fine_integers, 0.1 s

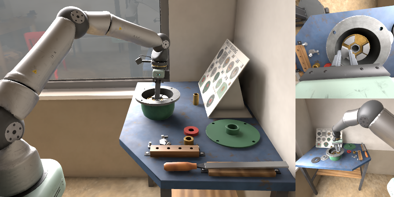R 534 -368 117, -7 10 -99, 100 1 -7, 23. Camera -461 -428 553, 91 9 -41, 8 -100 -5
53369,-36797,11706,-21299,-21470,-302,2267

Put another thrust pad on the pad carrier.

53463,-36815,10806,-21447,-21322,-309,0
